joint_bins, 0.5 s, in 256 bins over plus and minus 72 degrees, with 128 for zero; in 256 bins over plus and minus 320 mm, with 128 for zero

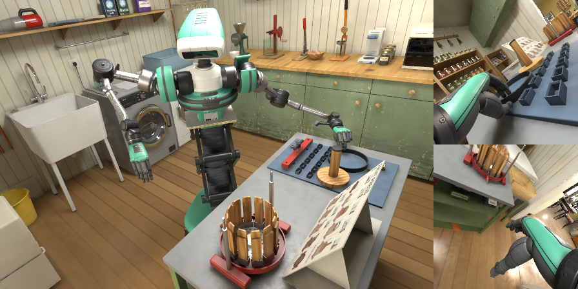R joints 25 116 -48 135 -119 20 -141, 366 -346 137, 0 -1 -100, 96 26 0, 96, tips 15 -12 123, 21 105 125, 4 106 125, -12 107 122, -28 104 102. L joints 158 140 -134 57 136 -69 -105, 302 639 31, 66 -14 -74, -72 16 -68, 16, tips 15 -34 123, 23 -65 126, 7 -65 125, -10 -41 66, -22 -39 60. Torso joints 257. Base. Camera 1376 -113 808, -86 8 -50, 15 98 -10

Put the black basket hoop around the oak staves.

128 128 128 128 128 128 128 255 128 128 128 128 128 128 128 128 128 128 128 128 128 128 128 128 128 128 128 128 128 128 25 128 126 128 128 130 128 128 130 128 128 128 128 128 128 128 128 128 128 128
